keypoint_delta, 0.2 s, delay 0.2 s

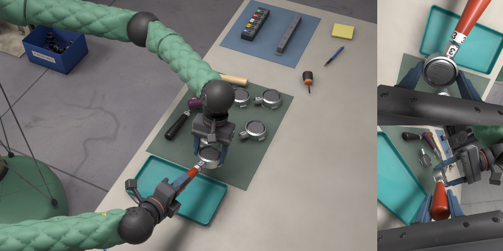R -55 1129 748, 51 34 79, 34 -92 17, 29. L 21 1164 868, -11 98 -17, -93 -4 37, 69. Camera 1291, -3 77 64, 100 3 0

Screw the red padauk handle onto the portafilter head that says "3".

R500501500484468523516529477 L500499500510501496491500503
